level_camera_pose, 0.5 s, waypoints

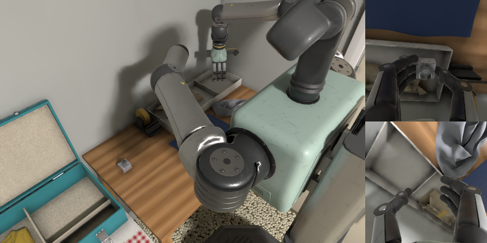R 153 747 1123, 1 100 -1, 7 -1 -100, 59, tips 0 -39 145, 23 38 146, 0 38 146, -23 38 146. L -57 813 910, 0 100 -1, -70 -1 -71, 35, tips 0 26 144, 23 -25 146, 0 -27 146, -23 -27 146. Base. Camera 886, -2 69 72, 100 3 0
R538687531501600499507499400059t500500500i500500500m500500500r500500500 L486703477500600499430499429035t500500500i500500500m500500500r500500500 B500500500

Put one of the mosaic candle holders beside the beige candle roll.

L486710478500600499430499429021t500488497i500504499m500508498r500507498
